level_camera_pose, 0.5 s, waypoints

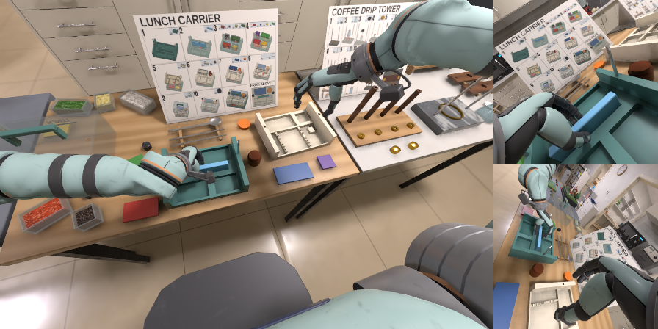R 172 295 331, 0 100 0, -90 0 44, 56, tips 12 5 105, 18 73 106, 3 73 105. L -104 464 255, 21 98 7, 17 4 -99, 22, tips 13 -22 104, 18 -56 105, 4 -56 105. Base. Camera 507, 5 86 50, 100 -6 0
R543574333500600500410500544056t500500500i500500500m500500500 L474616314521598507517504401022t500500500i500500500m500500500 B500500500

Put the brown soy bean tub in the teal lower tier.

R543574333500600500410500544055i499500500 L474611314521598507517504401027t500504500i499496500m499496500
